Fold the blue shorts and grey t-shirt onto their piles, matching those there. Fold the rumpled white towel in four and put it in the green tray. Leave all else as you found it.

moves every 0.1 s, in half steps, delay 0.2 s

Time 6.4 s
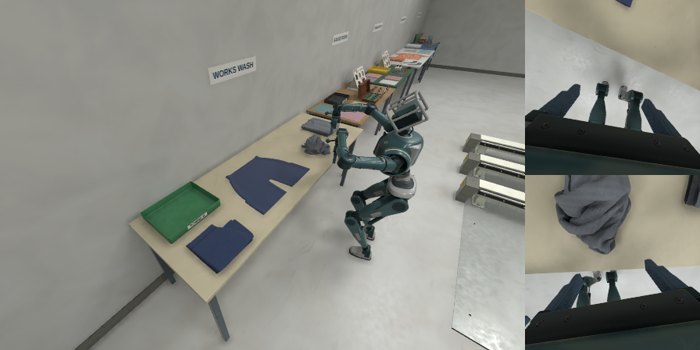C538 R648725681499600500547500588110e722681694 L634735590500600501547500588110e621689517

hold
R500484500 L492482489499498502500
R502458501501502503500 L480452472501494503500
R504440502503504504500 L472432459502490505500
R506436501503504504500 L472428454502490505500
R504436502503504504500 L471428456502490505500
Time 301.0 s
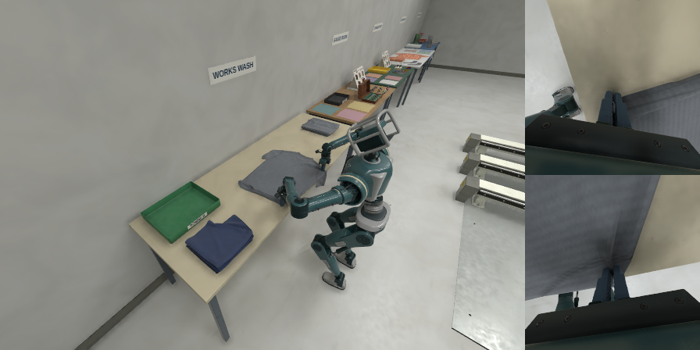C538 R618775608500600500562500578007e688707633 L527772507483598504453489587004e541700433

hold
hold
R503506499
hold
hold
R502508501
hold
hold
hold
R503506499
hold
hold
R502508501
hold
hold
hold
R503506499
hold
hold
R502508501
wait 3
R503506499
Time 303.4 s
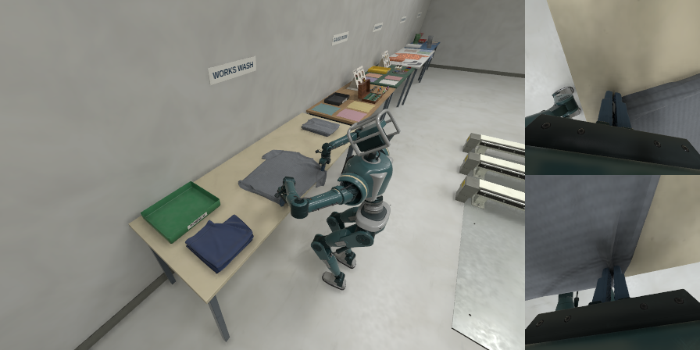C538 R618775608500600500562500578007e688707633 L527772507483598504453489587004e541700433

hold
hold
R502508501
hold
hold
hold
R503506499
hold
hold
R502508501
hold
hold
hold
R503506499
hold
hold
R502508501
hold
hold
hold
R503506499
hold
hold
R502508501
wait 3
R503506499
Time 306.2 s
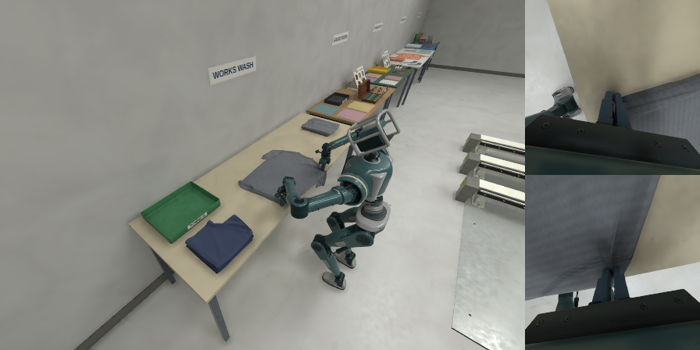C538 R618775608500600500562500578007e688707633 L527772507483598504453489587004e541700433

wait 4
R500500500500500500500
hold
R500502500500500500495
hold
R500502500500500500505
hold
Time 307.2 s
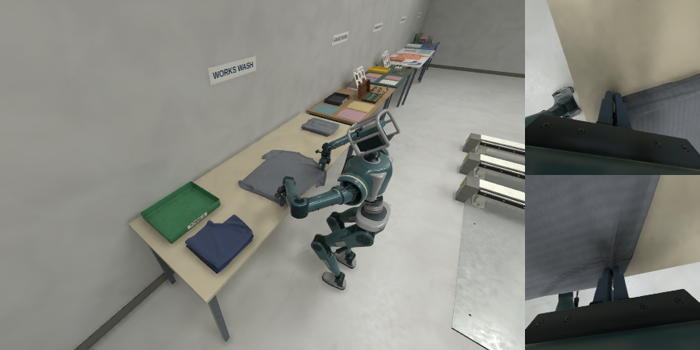C538 R618775608500600501562500578003e688707633 L527772507483598504453489587004e541700433

hold
hold
R500502500500500500495
hold
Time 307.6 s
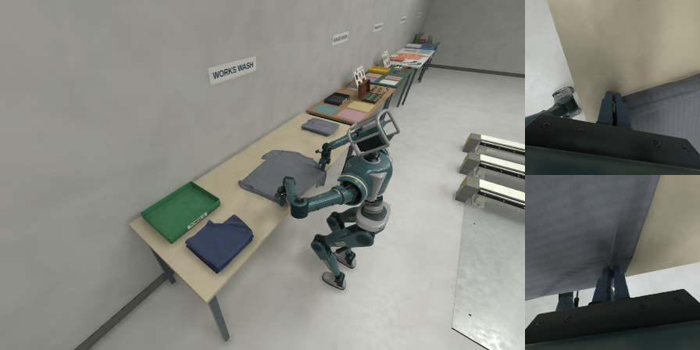C538 R618775608500600501562500578008e688707633 L527772508483598504453489587004e541700433

hold
hold
hold
hold
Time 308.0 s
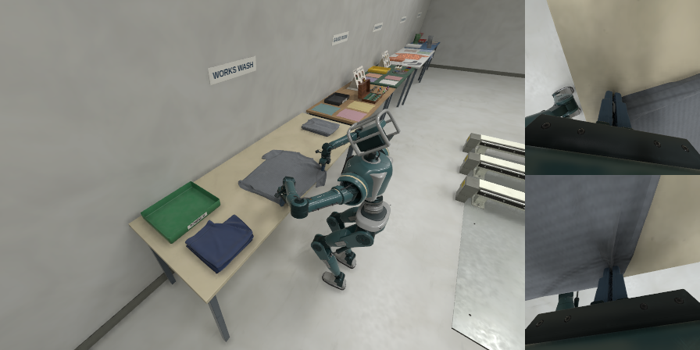C538 R618775608499600501562500578003e688707633 L527772507483598504453489587004e541700433

hold
hold
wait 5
R501482503498500499500 L496480494502492496500
R498464504 L495460488504486493500
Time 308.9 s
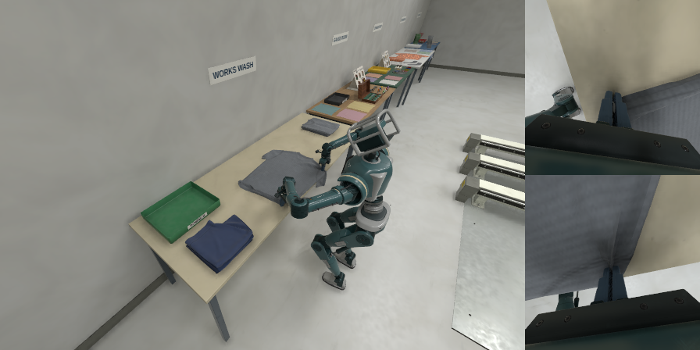C538 R618775608499600501562500578003e688707633 L527772507483598504453489587004e541700433

R495454506 L492454485505484491500
R489454508 L494458486503482490500
R486460511 L495466488503482490500
R486468511499498497500 L495472493502482492500
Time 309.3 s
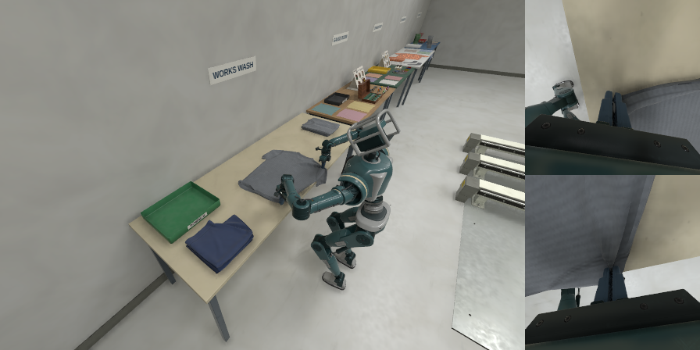C538 R617767609500600500562500578003e688705633 L526764505488599505443490581004e543698429

R483480512 L494484495498484490500
R482488513497500496500 L493490501495486488500
R478494518496500494500 L487494504491488487500
R471494521495500493500 L478496509489490486500
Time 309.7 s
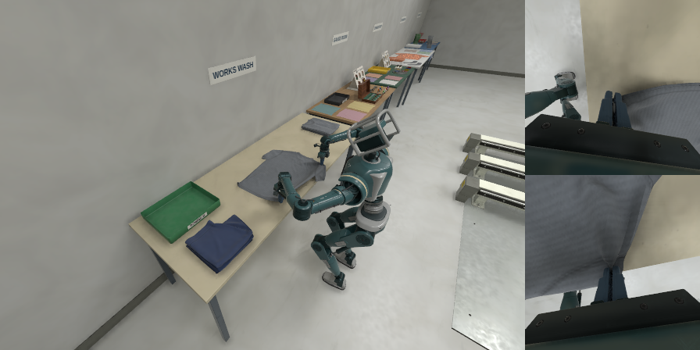C538 R614762611502600498562500579003e685703633 L524760504495600503433495574004e543697429

R468496524495500493500 L468498515488492485500
R467498526495500493500 L464498518488492485500
R464498527495500493500 L461498519488490485500
R465498525495500493500 L461500519488490485500
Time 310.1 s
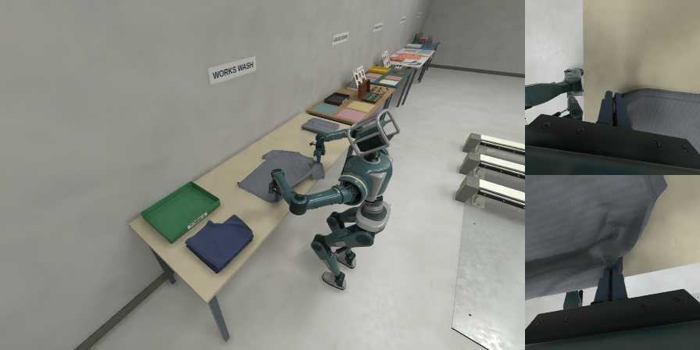C538 R607761616507600494562500579003e677703633 L518759506507600494428509569004e539696439

R468500524496500494500 L467500517487492487500
R471504521496500494500 L472502515488494487500e487494561
R475510519495500493500e465500494 L476510512488496487500
R477518520495500493500e463498493 L478518513488496487500
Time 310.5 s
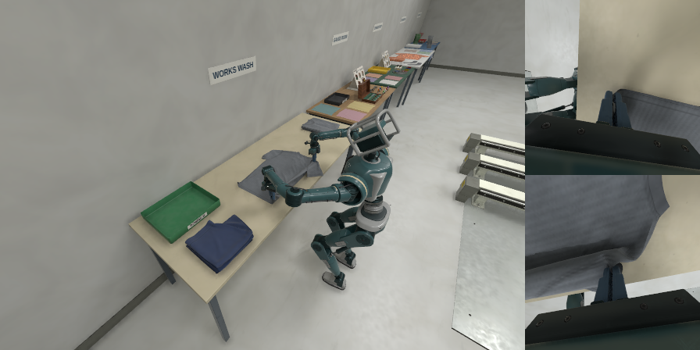C538 R600761621512599490562500579003e668704632 L511759510518597486426523563004e535695452

R478524518495500493500e464506491 L479528514488498487500
R478532516495500493500 L480534512488498487500
R479536514496500494500 L480536512488498487500
R482536513496500494500 L483536512489498490500
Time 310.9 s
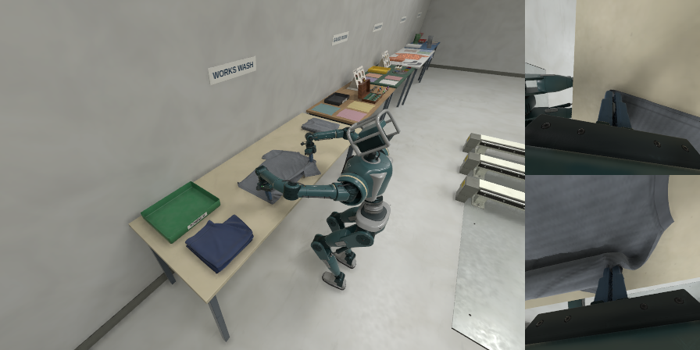C538 R596765624517598486562500579003e662704631 L507763513527594479427534559004e534697462

R489522508 L489524508494498495500
R496508503
R500500500 L499500497500500500500
hold
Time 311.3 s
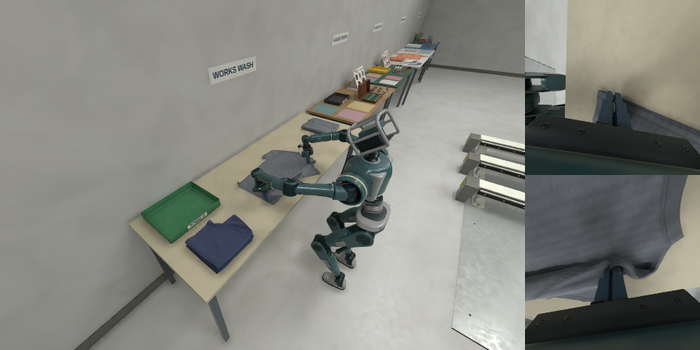C538 R593771626521596484562500579003e656708629 L504769515533591474429542556004e534703474

L500500500
hold
R500500500498500499522
hold
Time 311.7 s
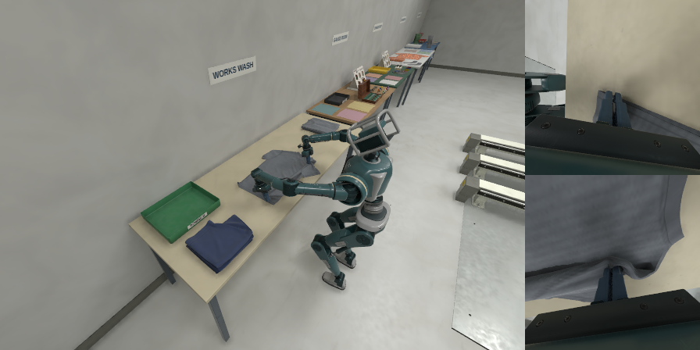C538 R593771626520597484562500579003e656708629 L504769514533591474429542556004e534703474

R500500500500500500500
hold
hold
hold
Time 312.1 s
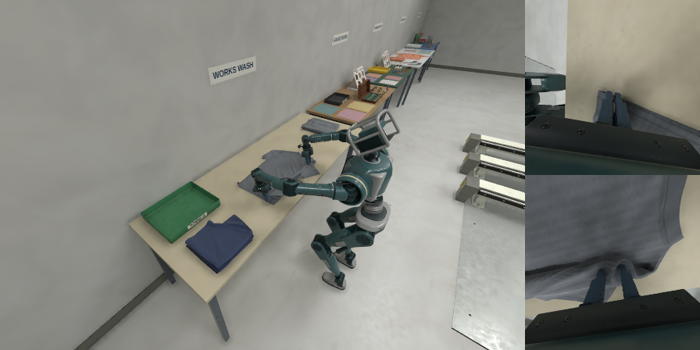C538 R593771626521596483562500579025e656708629 L504769514533591474429542556004e534703474

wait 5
R496468503504514502503
R495438506508530506505
R495434506509536509500
R496454504510536507500
R496476503507538504500
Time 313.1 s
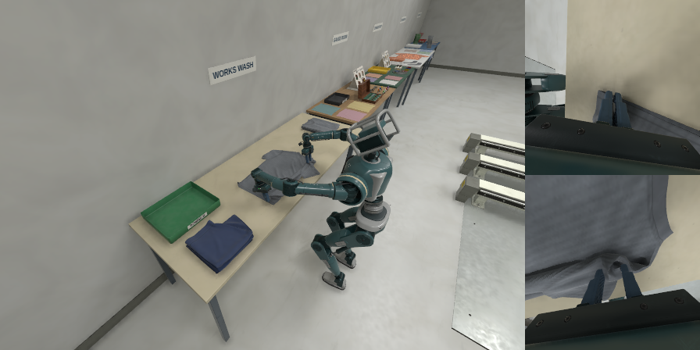C538 R592764627517597484569500572030e658705629 L504769514533591474429542556004e534703474

R498490499506538501500
R500500496504538500500
R500500496504538500500
R501500494504538500500
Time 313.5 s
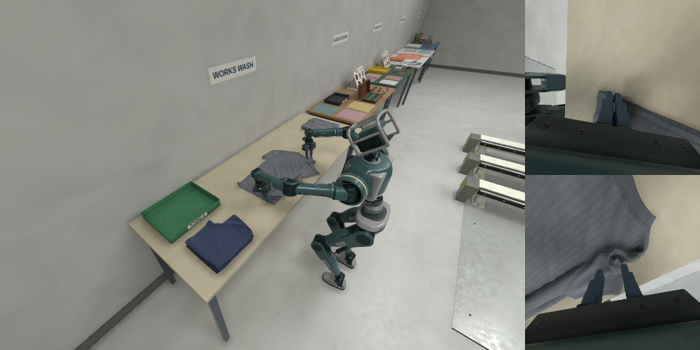C538 R592758627510599486586499550030e661702631 L504769514533591474429542556004e534703474

R502500492505538498500
R504502488505538498500
R504502488504538500500
R503500486504538500500
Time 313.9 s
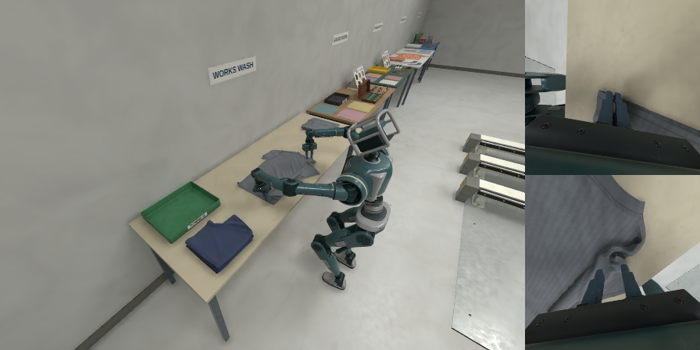C538 R592758626506599488597497524030e663702631 L504769514533591474429542556004e534703474

R504500484503538499503e508494502
R505500482504536497500e506490501
R505502480505536498500
R506502479504538500500
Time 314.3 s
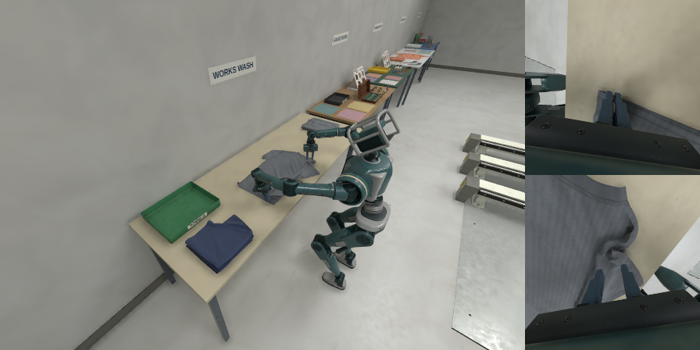C538 R593758623503599489600496496033e666701632 L504769514533591474429542556004e534703474

R507500477504538500500
R508502475504538500500
R507504472505538498500
R508502471504538497500
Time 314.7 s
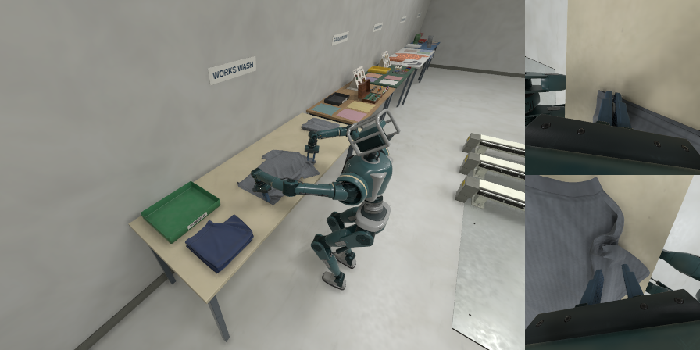C538 R594758619501600492595496469033e668700632 L504769514533591474429542556004e534703474

R510502467503538499500
R511502465504538500500
R511504465505538498500
R510504462505538498500
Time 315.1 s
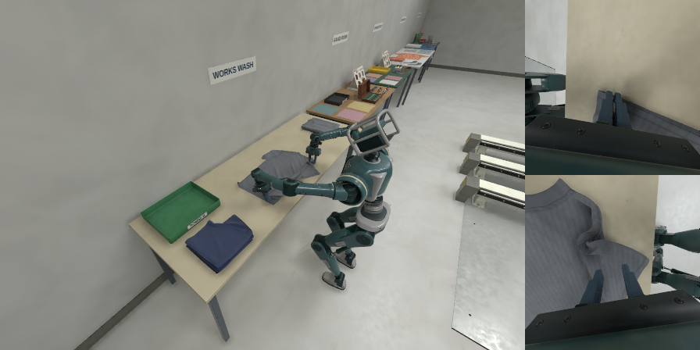C538 R596759612500600495583497444033e669700632 L504769514533591474429542556004e534703474

R511504461504538500500
R515504458504538500500
R514504460503536499500e490494497
R508504475501522498500e490494497
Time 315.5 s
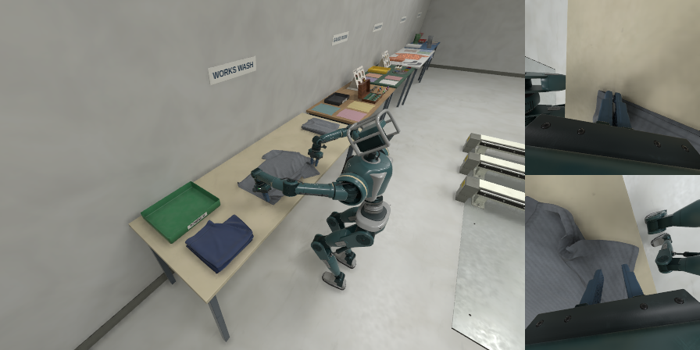C538 R598760604500600498564499423033e668700632 L504769514533591474429542556004e534703474

R503502490
R501500498500502500500
R500500500
hold
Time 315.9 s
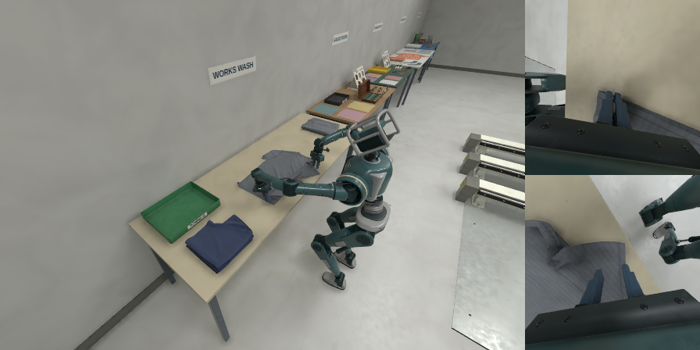C538 R600760599500600500550500413033e667699632 L504769514533591474429542556004e534703474

R500504500
R505518503500504500500
R510532503500508500500
R513540505500510500500
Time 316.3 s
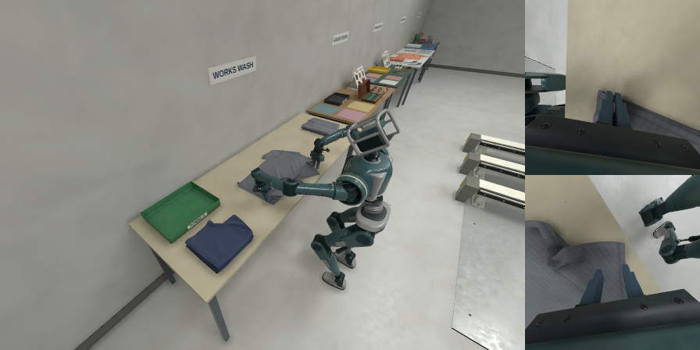C538 R600760599500600500549500413033e667699632 L504769514533591474429542556004e534703474

R512540504500510500500
R513542502500512500500
R512540504500510500500
R508524502500506500500
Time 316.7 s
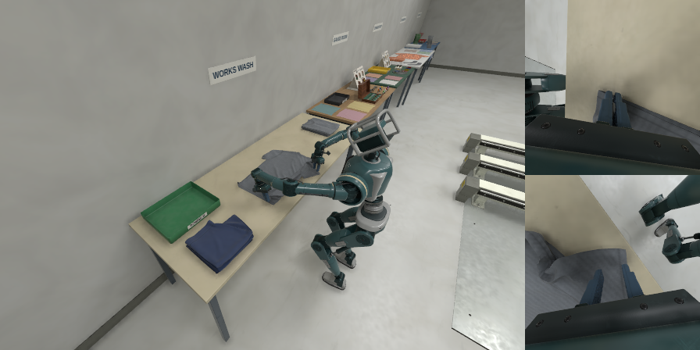C538 R602768599500600500543500410033e669703632 L504769514533591474429542556004e534703474

hold
R500500500
R500500500
hold
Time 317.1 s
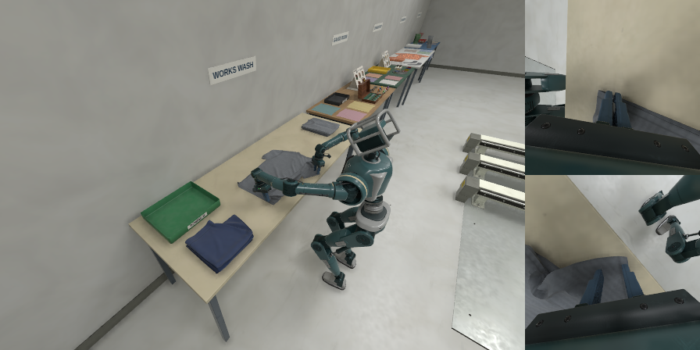C538 R604773600500600500539500408033e670705632 L504769514533591474429542556004e534703474

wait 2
R500504500
R500506500
R500508500
R500508500
R500508500
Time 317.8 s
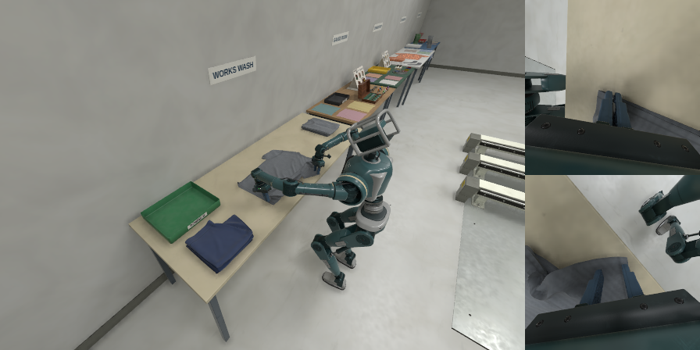C538 R604774600500600500539500408033e670706632 L504769514533591474429542556004e534703474

R500506500
R500508500
R500508500500500500493
hold
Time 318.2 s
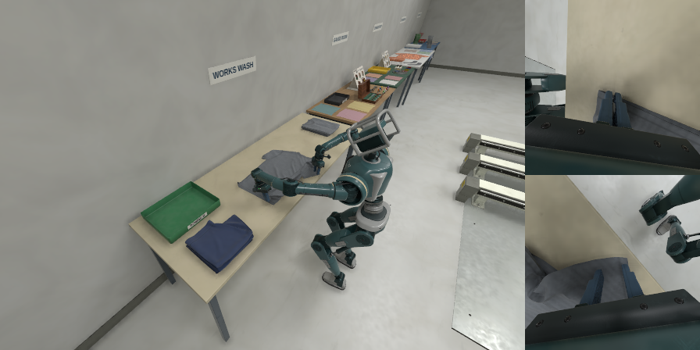C538 R604775600500600500539500408033e670706632 L504769514533591474429542556004e534703474

hold
R502506501
R502506501500500500493
hold
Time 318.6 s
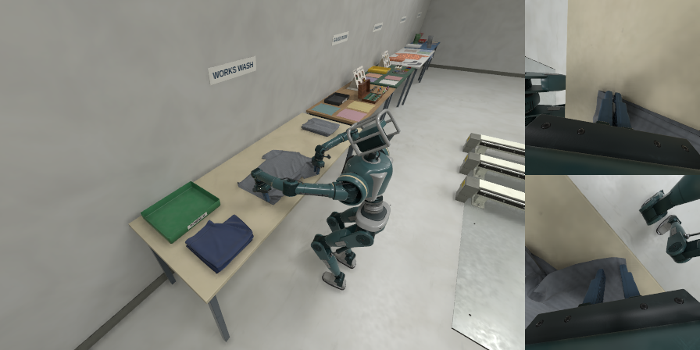C538 R604775600500600500539500408027e670706632 L504769514533591474429542556004e534703474

hold
hold
R502508501501500498492
hold
R502506501
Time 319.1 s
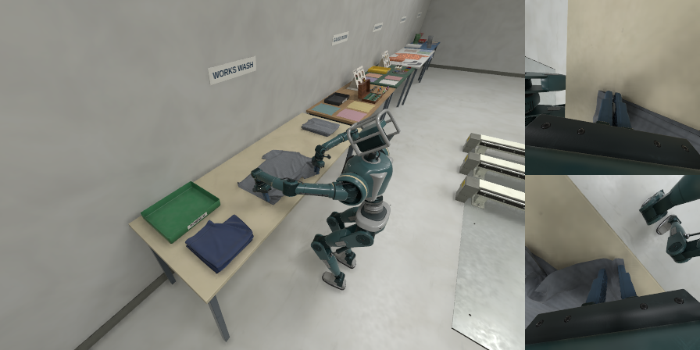C538 R604775600500600500539500408021e670706632 L504769514533591474429542556004e534703474

hold
R500506500500500500495
hold
R502508501
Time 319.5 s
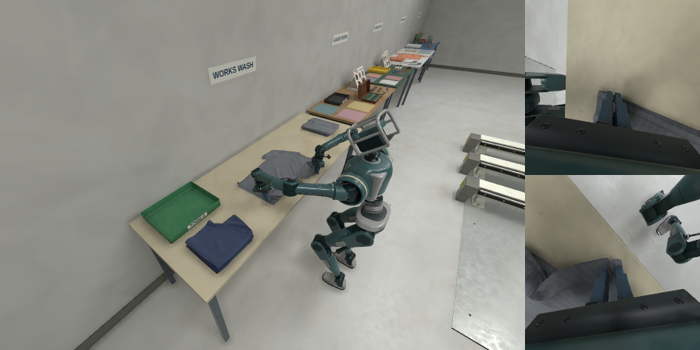C538 R604775600500600500539500408013e670706632 L504769514533591474429542556004e534703474

hold
R502506501
hold
hold
hold
hold
R502508501
hold
hold
hold
R502506501
hold
hold
hold
hold
R502508501
hold
hold
hold
R502506501
hold
hold
hold
R502508501
hold
hold
hold
hold
R502506501
hold
hold
hold
R502508501
hold
hold
hold
hold
R502506501
hold
hold
hold
R502508501
hold
hold
hold
hold
R502506501
hold
hold
hold
R502508501
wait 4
R502506501
hold
hold
R502508501
hold
hold
R500500500
hold
R499502502500500500495
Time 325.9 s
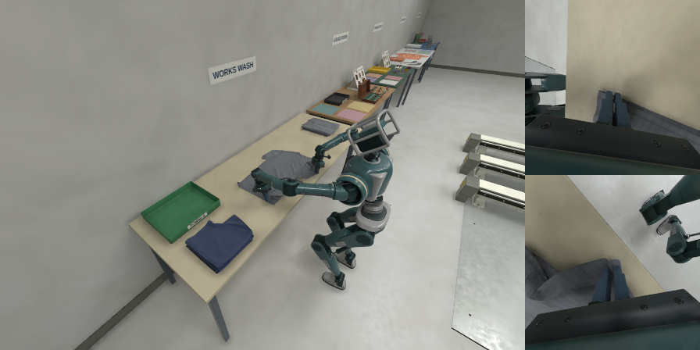C538 R604775600500600500539500408008e670706632 L504769514533591474429542556004e534703474

hold
R500502500
hold
R500500500
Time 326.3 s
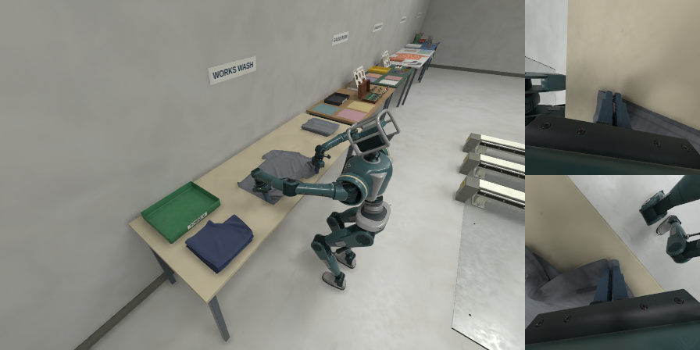C538 R604775600500600500539500408005e670706632 L504769514533591474429542556004e534703474

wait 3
R500500500500500500510
R500500500500500500505
R500502500500500500495
R500502500500500500493
hold
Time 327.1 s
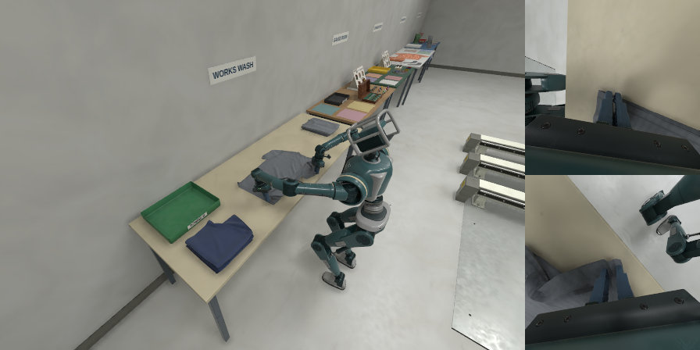C538 R604775600500600500539500408010e670706632 L504769514533591474429542556004e534703474

hold
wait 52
R500480504500496500500
R498460508500490500500
R495450511500488500500
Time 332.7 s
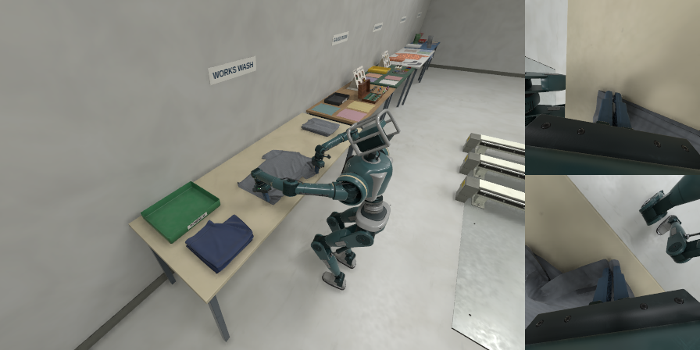C538 R604775600500600500539500408006e670706632 L504769514533591474429542556004e534703474

R493452510500488500500
R491452513498488499500
R490456515498484499500
R487460516497480496500
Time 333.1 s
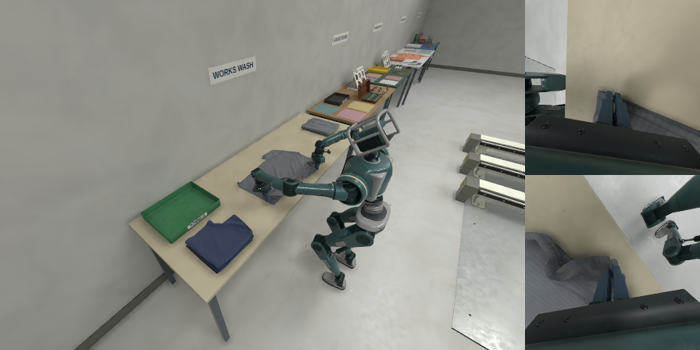C538 R603765602500600500547500412006e671702633 L504769514533591474429542556004e534703474

R483464516496478496500
R480464521494476495500
R477468527494476495500
R473472527496476496500
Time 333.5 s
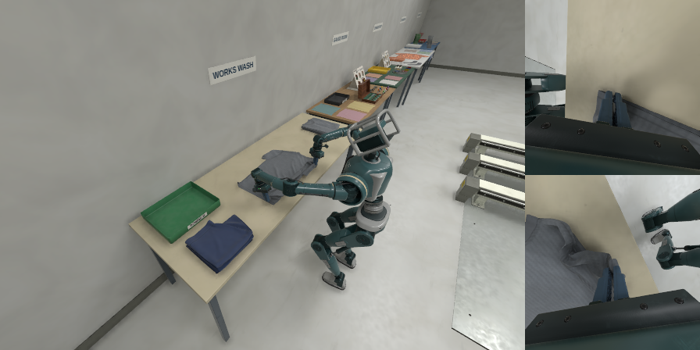C538 R599755606503600497561496421006e668698632 L504769514533591474429542556004e534703474

R473476527496478496500
R482484518497486496500
R494494508500494500500
hold
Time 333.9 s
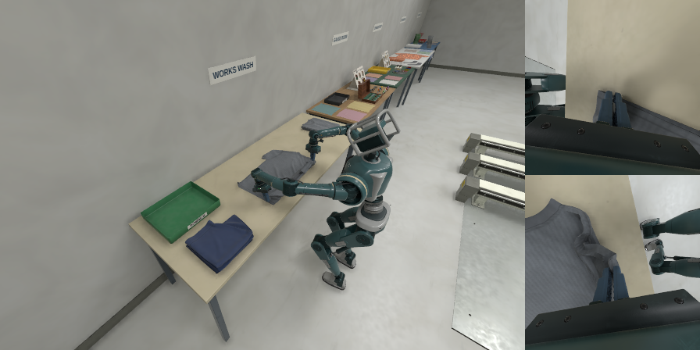C538 R595750611507600494572491431006e664697631 L504769514533591474429542556004e534703474

hold
hold
hold
hold
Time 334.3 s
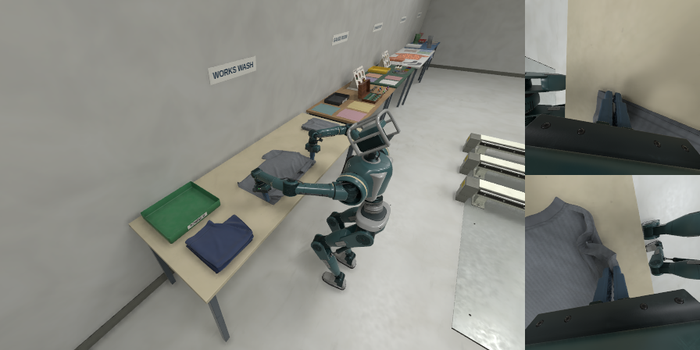C538 R594750611507600495573492432006e664697631 L504769514533591474429542556004e534703474

hold
L501500498
L504500497 B502500500
L505500494 B504500500
L508500493 B506500500
L511500492 B507500500
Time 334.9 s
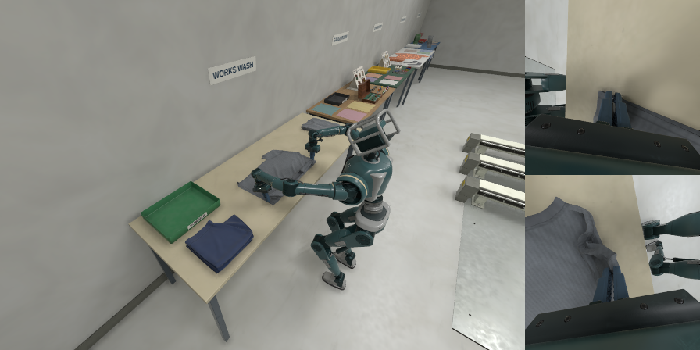C538 R594750612507600495573492432006e663697631 L504769514533591474429542556004e534702473

L514500489 B509500500
L516500486 B511500500
L517500484 B512500500
L520500483 B513500499
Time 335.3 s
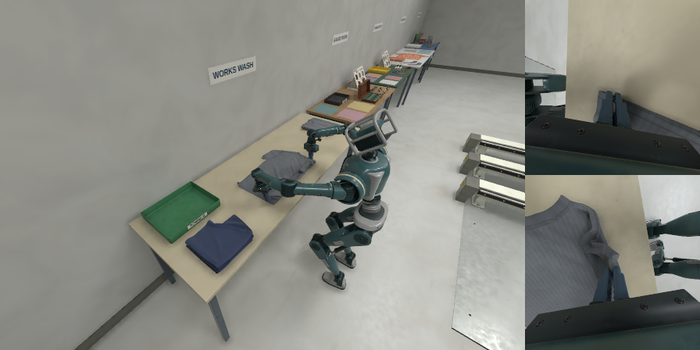C538 R591750614507600495573492432006e661697633 L504769514533591474429542556004e531702472

L522500482 B514500499
L522500482 B515500500
L523500480 B516500500
L526500480 B516500500
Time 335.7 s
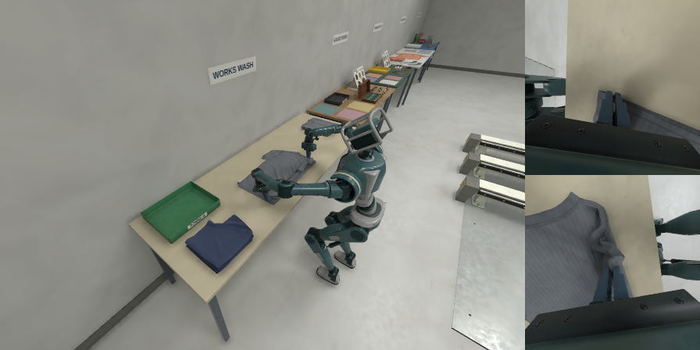C538 R587750617507600495572492432006e657697636 L504769514533591474429542556004e527701469

L526500480 B516500500
L527500478 B517500500
L525500477 B517500499
L524500479 B517500499
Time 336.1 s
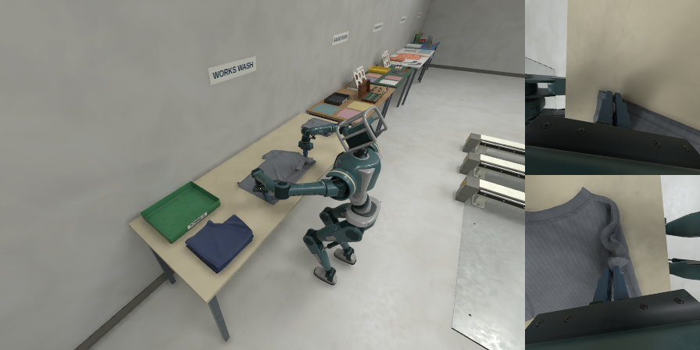C538 R582750622507600495572492432006e652697640 L504769514533591474429542556004e522700466

L526500480 B516500500
L523500480 B515500500
L522500482 B514500500
L522498484 B514500500
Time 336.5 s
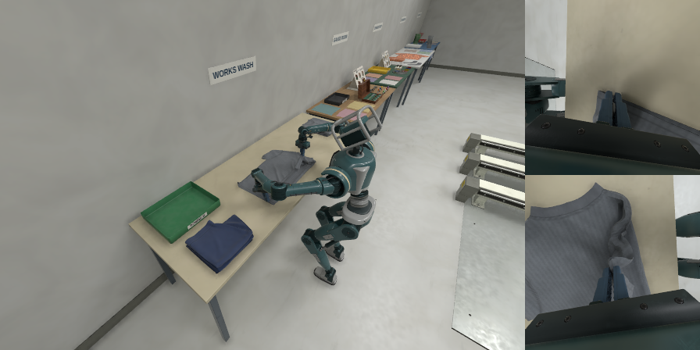C538 R576750627507600495572492431006e645697646 L504769514533591474429542556004e517700463

L519500485 B513500500
L516500486 B511500499
L515500488 B509500499
L512498490 B508500500
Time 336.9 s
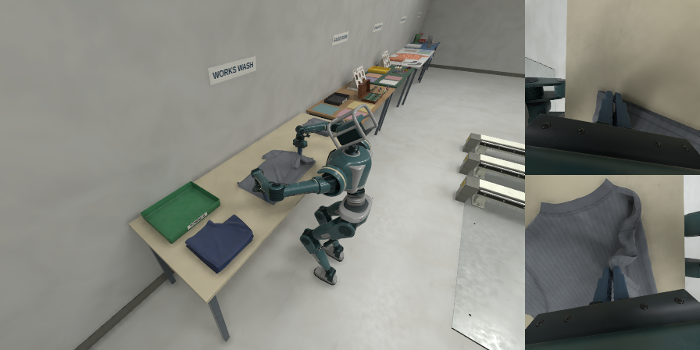C538 R571750630507600495572491431006e641697649 L504769515533591474429542557004e514700462

L509500491 B506500500
L507500495 B505500500
L506500496
hold
